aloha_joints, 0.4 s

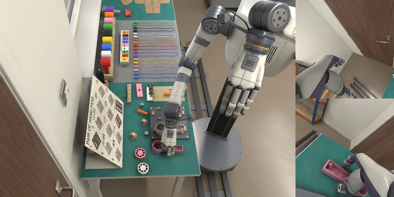R joints -9 15 -5 95 24 -48 -17, 449 -232 27, 0 0 -100, 95 32 0, 52, tips 15 13 124, 24 80 125, 7 80 125, -10 40 66, -21 39 59. L joints 127 -3 -83 49 -95 95 -128, 597 -68 758, 0 0 -100, -100 0 0, 96, tips 15 12 123, 21 -106 124, 4 -106 125, -13 -107 122, -28 -104 102. Torso joints 860. Base. Camera 1110 -102 1342, -55 -23 -80, -41 91 2
[2.209, -0.055, -1.446, 0.861, -1.659, 1.661, -2.231, 1.00, 0.015, 0.012, 0.123, 0.021, -0.106, 0.124, 0.004, -0.106, 0.125, -0.013, -0.107, 0.122, -0.028, -0.104, 0.102, -0.155, 0.254, -0.089, 1.653, 0.415, -0.843, -0.298, 0.54, 0.015, 0.013, 0.124, 0.024, 0.080, 0.125, 0.007, 0.080, 0.125, -0.010, 0.040, 0.066, -0.021, 0.039, 0.059, 0.860, 0.000, 0.000, 0.000]

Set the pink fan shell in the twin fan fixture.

[2.209, -0.054, -1.446, 0.861, -1.659, 1.661, -2.230, 1.00, 0.015, 0.012, 0.123, 0.021, -0.106, 0.124, 0.004, -0.106, 0.125, -0.013, -0.107, 0.122, -0.028, -0.104, 0.102, -0.156, 0.254, -0.089, 1.654, 0.415, -0.844, -0.297, 0.38, 0.015, 0.021, 0.124, 0.024, 0.071, 0.125, 0.007, 0.073, 0.125, -0.010, 0.040, 0.066, -0.021, 0.038, 0.059, 0.860, 0.000, 0.000, 0.000]
